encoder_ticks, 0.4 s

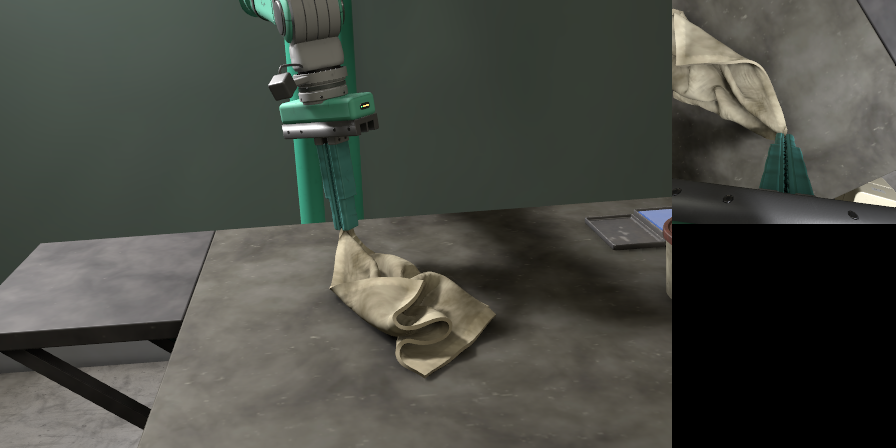R joints 140 79 -99 109 81 -79 57, 112 -530 58, 14 0 -99, -99 -5 -14, 2. Camera 734 -1176 389, -66 66 -35, 73 68 -7
3637,2951,926,3283,2973,1154,2692,2

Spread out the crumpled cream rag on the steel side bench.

3641,2948,925,3283,2975,1152,2699,0
